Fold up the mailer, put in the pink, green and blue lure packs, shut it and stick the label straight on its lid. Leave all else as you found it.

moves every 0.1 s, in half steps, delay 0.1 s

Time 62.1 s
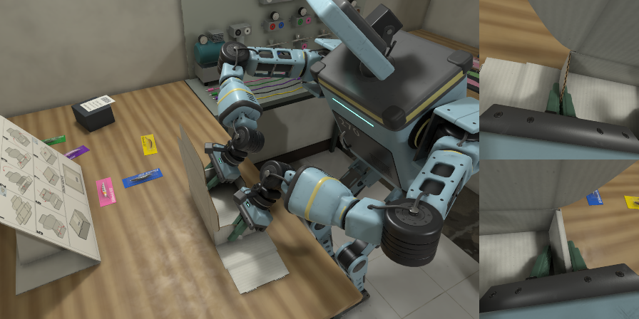C539 R469678435436576501460466585037e492608507 L491679384444579476460500592003e576623344

R509494489477506495500
R514490486473506491500
R516490486472504485508
R514490486474502481500
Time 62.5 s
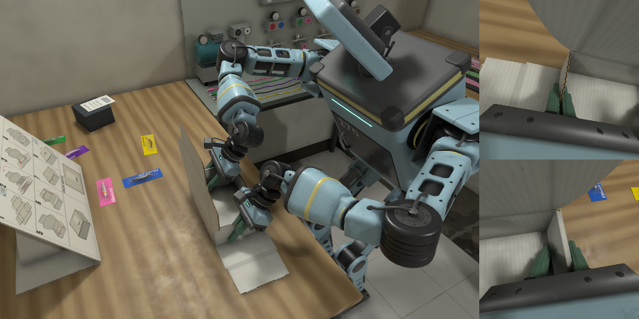C539 R471676433441580490461483591037e491609513 L491679384444580476460500592003e576623344

R513490488474500483500
R507496493483500490500
hold
hold
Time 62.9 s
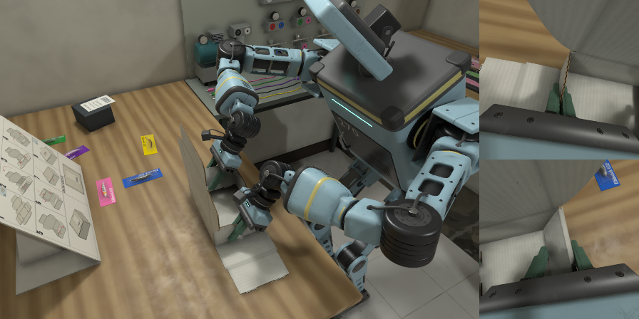C539 R474674432449583478461500592045e491610518 L491679384445580476460500592003e576623344

R500502498
hold
hold
R498508500498500504500
R496514502497500506490
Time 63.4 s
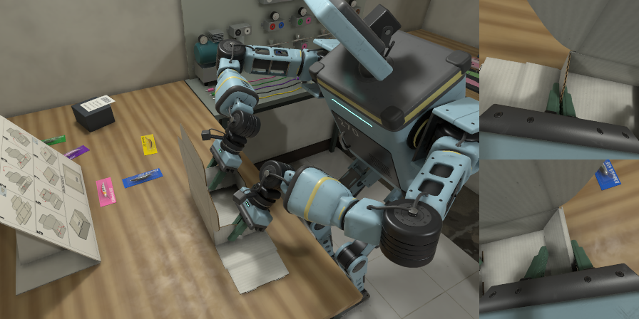C539 R474674432448583478461500592045e491611519 L491679384445580476460500592003e576623344

R493514509497500508490e499502510
R491510513497500508469
R491506513
R495504509
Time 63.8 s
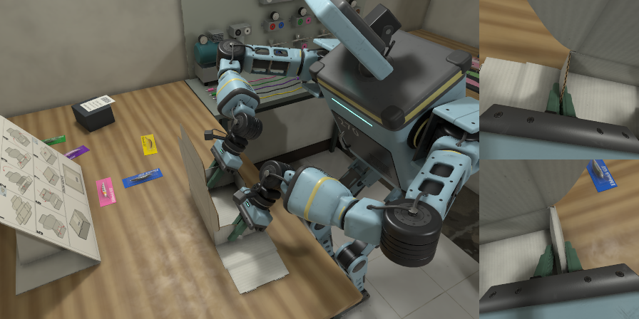C539 R472676435443579476461500592012e490611522 L491679384445580476460500592003e576623344

R498504500500500500494
R498504500500500500494
R500504498500500500495
R498510496500500500495
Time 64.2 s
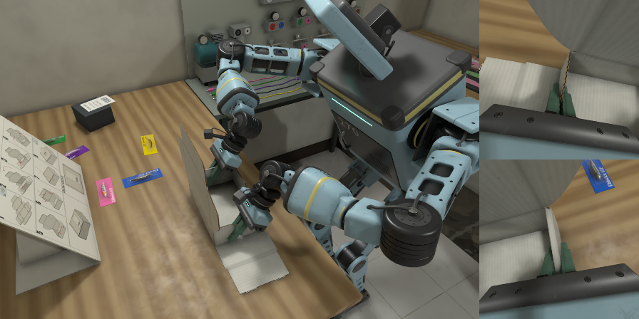C539 R472676435443579475460500592009e490611522 L491679384445580476460500592003e576623344

R498516496
R495528495
R493540495500500498506
R491550495
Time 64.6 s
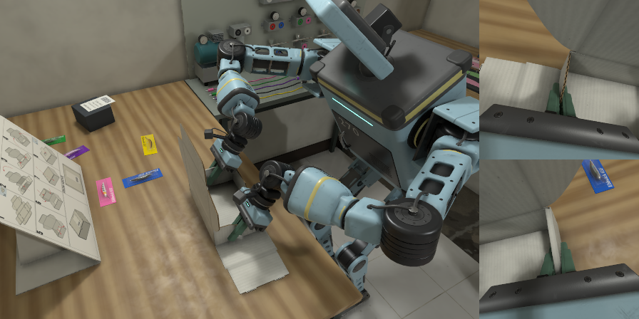C539 R472676435443578475460500592009e490612522 L491679384445580476460500592003e576623344

R489556493
R489552493500500500500
hold
hold
